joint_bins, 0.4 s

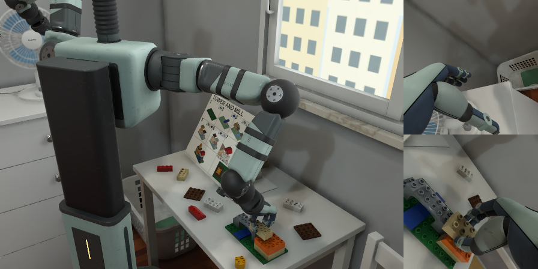R joints 80 98 -22 112 -73 19 -92, 46 -473 84, 1 1 -100, 86 -51 1, 26, tips 13 19 104, 20 58 105, 5 58 105, -8 34 51. L joints 157 -2 -95 132 -73 -26 -46, 275 427 466, 0 0 -100, -100 0 0, 81, tips 13 10 103, 18 -89 104, 3 -90 105, -11 -90 102. Torso joints 801. Base. Camera -792 -671 792, 82 38 -43, 41 -91 -1

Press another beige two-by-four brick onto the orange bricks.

116 109 137 109 131 140 166 38 129 128 127 128 128 128 128 128 128 128 128 127 128 128 128 128 128 127 128 255 128 128 128 128 128 128 128 128 128 128 128 128 127 128 128 128
